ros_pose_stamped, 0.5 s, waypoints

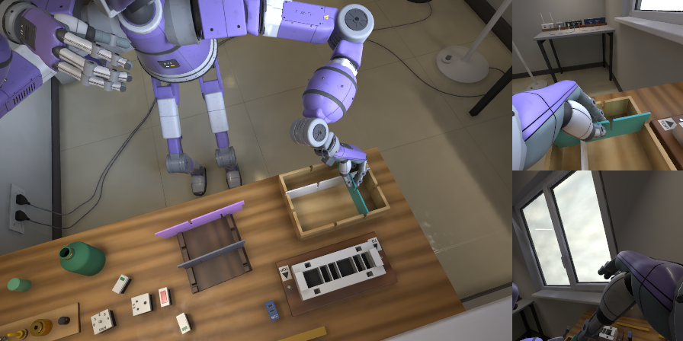R 383 36 548, 1 85 -53, 89 23 39, 96, tips 15 -12 123, 21 106 124, 4 106 125, -13 107 122. L 454 479 87, 46 11 -88, 28 -96 3, 0, tips 15 -39 125, 24 -53 126, 6 -56 125, -10 -41 59. Base. Camera 777 210 896, -44 1 -90, 12 99 -4
right_pose: {position: {x: 0.3829, y: 0.0356, z: 0.5483}, orientation: {x: -0.460, y: -0.742, z: -0.418, w: 0.251}}
right_gripper: {position: 0.0960}
right_thumb: {thumb_x: 0.0150, thumb_y: -0.0120, thumb_z: 0.1231}
right_index: {index_x: 0.0211, index_y: 0.1057, index_z: 0.1242}
right_middle: {middle_x: 0.0040, middle_y: 0.1063, middle_z: 0.1253}
right_ring: {ring_x: -0.0125, ring_y: 0.1067, ring_z: 0.1216}
left_pose: {position: {x: 0.4536, y: 0.4791, z: 0.0868}, orientation: {x: -0.960, y: -0.138, z: -0.243, w: 0.020}}
left_gripper: {position: 0.0003}
left_thumb: {thumb_x: 0.0152, thumb_y: -0.0392, thumb_z: 0.1251}
left_index: {index_x: 0.0236, index_y: -0.0533, index_z: 0.1257}
left_middle: {middle_x: 0.0064, middle_y: -0.0557, middle_z: 0.1253}
left_ring: {ring_x: -0.0103, ring_y: -0.0414, ring_z: 0.0585}
base: {forward: 0.0000, left: 0.0000, turn_left: 0.000}

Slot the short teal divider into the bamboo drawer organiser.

right_pose: {position: {x: 0.3830, y: 0.0355, z: 0.5483}, orientation: {x: -0.460, y: -0.742, z: -0.418, w: 0.251}}
right_thumb: {thumb_x: 0.0149, thumb_y: -0.0120, thumb_z: 0.1231}
left_pose: {position: {x: 0.4536, y: 0.4793, z: 0.0735}, orientation: {x: -0.960, y: -0.139, z: -0.243, w: 0.019}}
left_gripper: {position: 0.0000}
left_thumb: {thumb_x: 0.0171, thumb_y: -0.0471, thumb_z: 0.1229}
left_index: {index_x: 0.0228, index_y: -0.0486, index_z: 0.1240}
left_middle: {middle_x: 0.0060, middle_y: -0.0532, middle_z: 0.1243}
left_ring: {ring_x: -0.0103, ring_y: -0.0415, ring_z: 0.0584}
